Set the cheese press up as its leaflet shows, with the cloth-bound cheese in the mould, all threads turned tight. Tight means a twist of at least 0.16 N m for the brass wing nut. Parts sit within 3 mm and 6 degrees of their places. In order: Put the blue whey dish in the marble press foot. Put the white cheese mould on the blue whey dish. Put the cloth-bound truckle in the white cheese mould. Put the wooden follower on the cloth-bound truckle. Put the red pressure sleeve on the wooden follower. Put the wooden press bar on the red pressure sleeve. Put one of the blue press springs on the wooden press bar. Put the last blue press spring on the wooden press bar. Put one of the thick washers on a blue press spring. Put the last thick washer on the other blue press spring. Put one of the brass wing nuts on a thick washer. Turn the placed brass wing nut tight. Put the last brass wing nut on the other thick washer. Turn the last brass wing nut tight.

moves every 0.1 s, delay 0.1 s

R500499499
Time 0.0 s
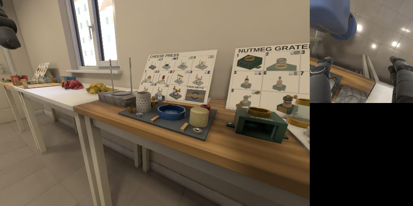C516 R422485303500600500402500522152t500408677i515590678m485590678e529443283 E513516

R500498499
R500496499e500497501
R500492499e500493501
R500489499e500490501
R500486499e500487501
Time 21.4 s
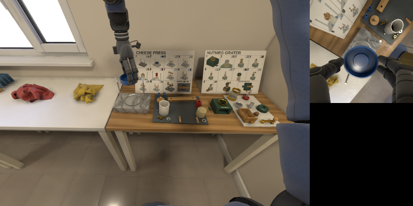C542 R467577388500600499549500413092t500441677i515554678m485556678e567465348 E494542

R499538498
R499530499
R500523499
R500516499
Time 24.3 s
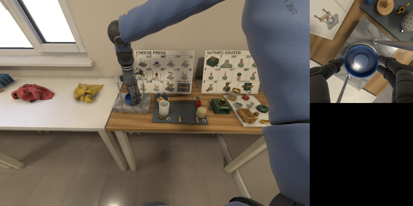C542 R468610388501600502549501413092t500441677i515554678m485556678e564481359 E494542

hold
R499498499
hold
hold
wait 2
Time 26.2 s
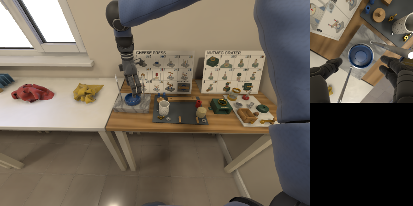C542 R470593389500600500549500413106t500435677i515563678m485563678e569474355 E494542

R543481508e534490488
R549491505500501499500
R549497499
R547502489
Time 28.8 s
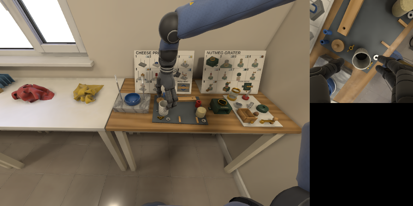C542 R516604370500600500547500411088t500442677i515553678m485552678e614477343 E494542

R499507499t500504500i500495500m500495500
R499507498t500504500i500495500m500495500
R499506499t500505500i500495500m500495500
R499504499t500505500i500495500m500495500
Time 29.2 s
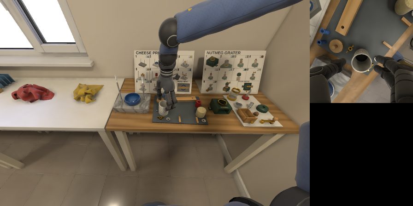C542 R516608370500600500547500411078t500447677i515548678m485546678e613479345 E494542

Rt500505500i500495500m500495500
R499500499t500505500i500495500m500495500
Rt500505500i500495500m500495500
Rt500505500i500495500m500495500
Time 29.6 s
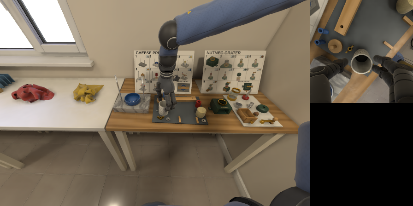C542 R516609370500600500547500411066t500453677i515542678m485540678e613480346 E494542

Rt500505500i500495500m500495500
Rt500505500i500495500m500495500
Rt500505500i500495500m500495500
Rt500500499i500495500m500501500
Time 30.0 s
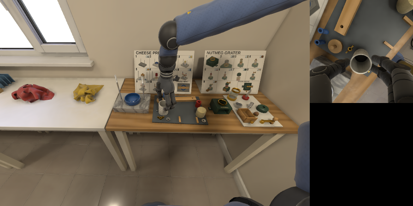C542 R516609370500600500547500411055t500458677i515536678m485536678e613480346 E494542

Rt500499500i500495500m500501500
Rt500504499i500499499m500497499
Rt500509499i500497499m500494499
Rt500513497i500494498m500492498
Rt500512498m500492499
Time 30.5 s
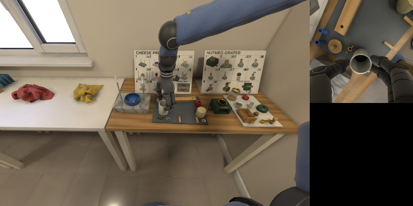C542 R516609370500600500547500411053t500459677i515534678m485535678e613480346 E494542

Ri500492498m500491498
Rt500510498
hold
R500497499
R500490499
R499480499e503490491
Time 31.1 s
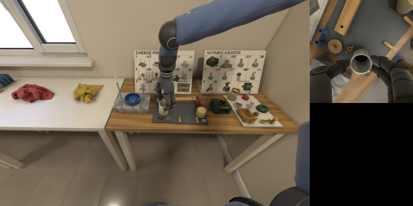C542 R516609370500600500547500411051t500460676i515533678m485535678e613480346 E494542

R498468499e503483486
R496458498e503480484
R488453496e497478485
R479454493e487477489
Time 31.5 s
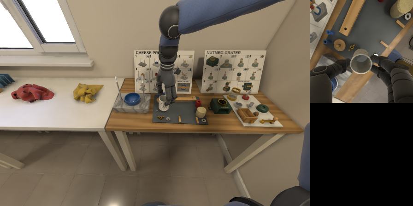C542 R516597370500600500547500411051t500460676i515533678m485535678e614473340 E494542

R466461491e475479495
R456469490e466482501
R449478494500499500500e459487507
R447485500500499500500e455492511
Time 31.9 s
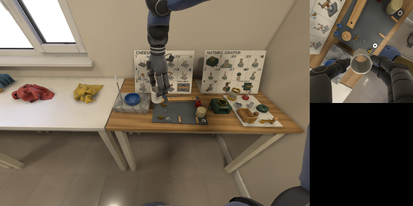C542 R503580367500600500546500411051t500460676i515533678m485535678e604463338 E494542

R448493509e453498514
R450500518e453503515
R455506527
R462512532
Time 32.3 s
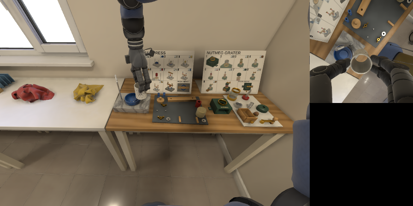C542 R482577371501600500547499412051t500460676i515533678m485535678e583461342 E494542

R472517533
R481520529501499501500
R489521521
R495520513e491513510
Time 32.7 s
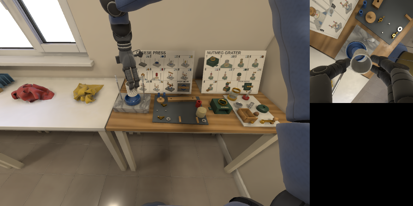C542 R469584384501600499548499412051t500460676i515533678m485535678e569466349 E494542

R498516506
R499510501
R499504499
hold
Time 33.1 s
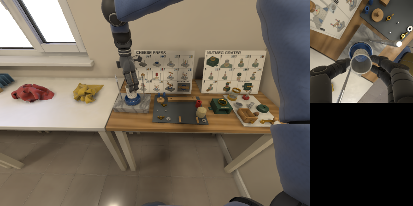C542 R468591388500600500548500412051t500460676i515533678m485535678e566470352 E494542

R500499499
hold
hold
hold
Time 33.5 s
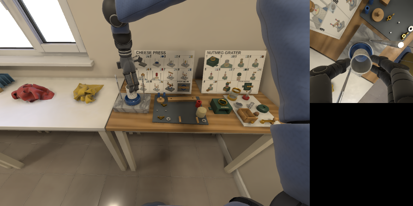C542 R468591388500600500548500412051t500460676i515533678m485535678e567470352 E494542

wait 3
R499501499
R499503499
R498504500
R498504500499500499500
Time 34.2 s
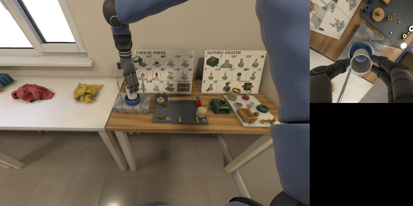C542 R468592388500600500548500412051t500460676i515533678m485535678e567471352 E494542

R499504499
R499504498
R499504499
R499505499
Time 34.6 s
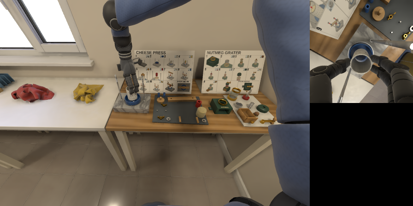C542 R468595388501600499548499412051t500460676i515533678m485535678e565472353 E494542

R499505499
R500505499
R500504499
R500504499
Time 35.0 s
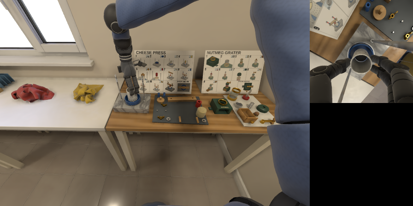C542 R468597388501600499548499412051t500460676i515533678m485535678e565474354 E494542

R499504498
R499504498
R499503499
hold
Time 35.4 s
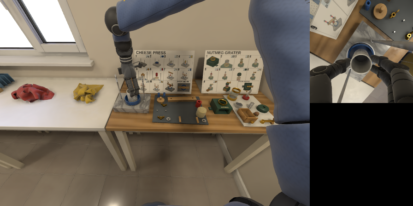C542 R468599388501600499548499412051t500460676i515533678m485535678e565475355 E494542

hold
Rt500507499i500494499m500493499
R499499499t500502500i500498500m500498500
Rt500499500i500501500m500501500
R499497499t500498500i500502500m500502500
R500490499501500501500t500497500i500503500m500503500
R500480499t500496500i500504500m500504500
R500468498t500490500i500513500m500511500e503484489
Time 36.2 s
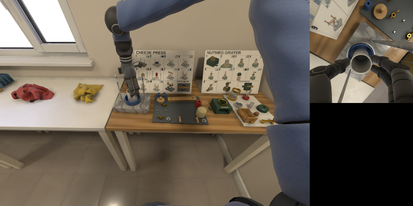C542 R468598388500600499548499412056t500458677i515536678m485537678e566474355 E494542

R500460498t500493500e502479486
R505454497t500496500e507477483
R512452496e513477481
R525457493
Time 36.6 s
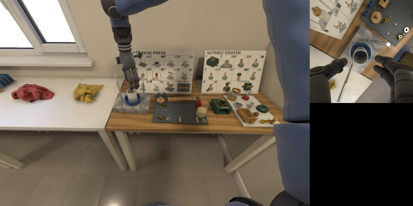C542 R469583388499600500548500412075t500450677i515547678m485547678e569466349 E494542

R537466490m500501500
R545477488
R549484488e545493483
R550491487e546496483
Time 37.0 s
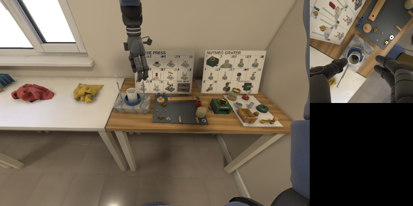C542 R483568385499600500548501412076t500450677i515548678m485548678e583459341 E494542

R550496486500501499500e546500484
R551501486e546504485
R551504486e546506484
R551507487e546509484
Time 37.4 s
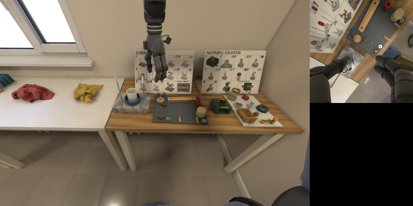C542 R505567379499600501547501412076t500450677i515548678m485548678e604458333 E494542

R550509487e545511484
R549512487e544514484
R548514487e543515483
R548516487e542518483
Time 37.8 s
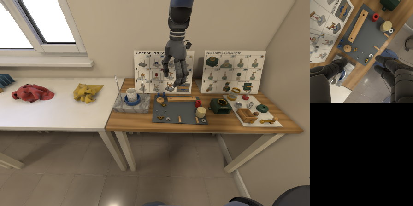C542 R527571374499600501547501412076t500450677i515548678m485548678e624462325 E494542

R547518487e542520483
R546521487500501499500e541523484
R545524487e539524484
R542526489e536526485
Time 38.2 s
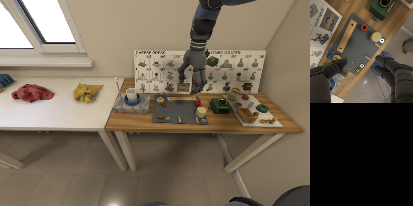C542 R547580369499600500547501412076t500450677i515548678m485548678e642470317 E494542

R539528490e533527486
R532529491e528526490
R525527492e522523493
R518524494e516520496
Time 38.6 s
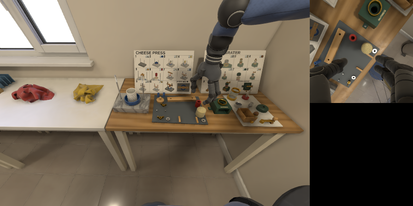C542 R564592365499600500547501412076t500450677i515548678m485548678e656481311 E494542

R512520496e512516498
R506514497
R503508498
R501503498
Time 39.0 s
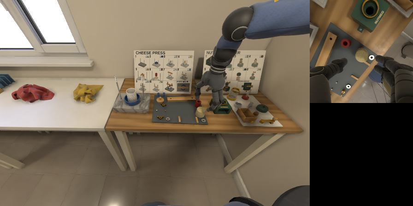C542 R570601363499600500547500412076t500450677i515548678m485548678e660487310 E494542

hold
hold
hold
R499504500t500505500i500495500m500495500
R500510501
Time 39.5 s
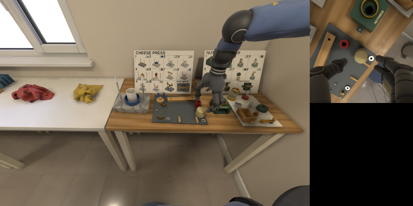C542 R570602363500600500547500412076t500450677i515548678m485548678e661488311 E494542

R500514501t500505500i500495500m500495500
R500514500t500505500i500495500m500495500
R499514499t500505500i500495500m500495500
R499512499t500505500i500495500m500495500
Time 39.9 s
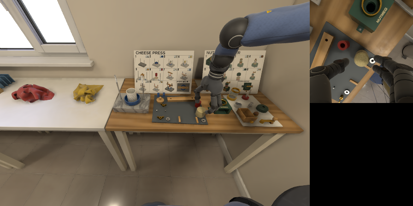C542 R571608364500600500547500412065t500456677i515543678m485543678e661491313 E494542

R499509499t500505500i500495500m500495500e500504503
R499505499t500505500i500495500m500495500
R499502499t500505500i500495500m500495500
Rt500505500i500495500m500495500
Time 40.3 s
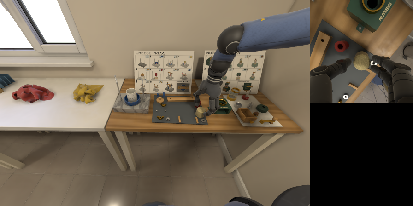C542 R571613364500600500547500412053t500462677i515537678m485537678e660492315 E494542

Rt500505500i500495500m500495500
R499498499t500505500i500495500m500495500
Rt500501500i500495500m500500499
Ri500495500
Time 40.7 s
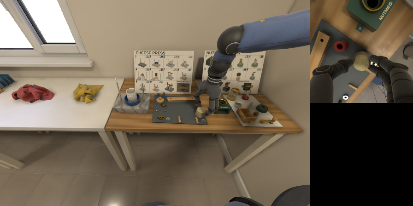C542 R571613364500600500547500412043t500466677i515531678m485533678e661492315 E494542

Rt500504499i500499499m500497499
Rt500507498i500497499m500495500
R499497499t500510497i500495498m500493499
R498489499499500499500m500493499
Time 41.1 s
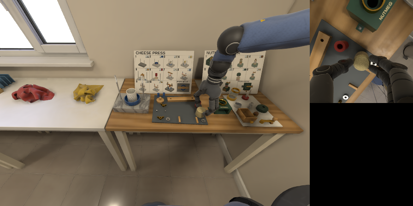C542 R571613364500600500547500412042t500467677i515530678m485533678e661492315 E494542

R496480499
R489469499t500508498
R482462497e490480496
R474458496e483474498
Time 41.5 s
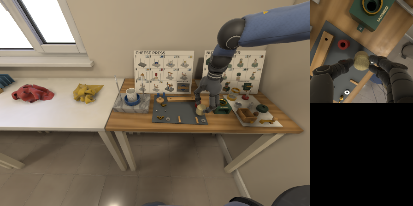C542 R569606364500600499547499412041t500468676i515530678m485532678e659489314 E494542

R466457495e478472502
R461459495e474473506
R458461496e472474507
R456464497e470475508
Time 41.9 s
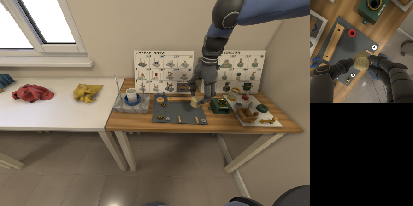C542 R556588362501600500547499412041t500468676i515530678m485532678e649476315 E494542

R455466498e468476509
R453469500e466478511
R452471501e464480511
R451473503e462481512
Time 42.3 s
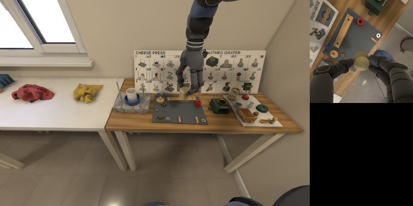C542 R537574362501600500547499412041t500468676i515530678m485532678e634464319 E494542

R450474505e461483512
R449477508t500507499e459485513
R449479510e458488514
R449482513t500505499i500497499m500495499e456490515
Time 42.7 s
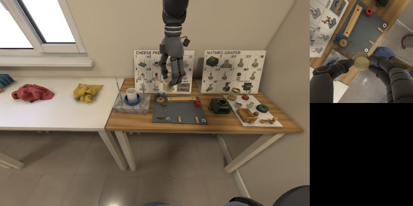C542 R517564365501600499547499412041t500468676i515530678m485532678e615455323 E494542

R448485515e455492515
R448489518501499501500e453495515
R449493520
R451499523
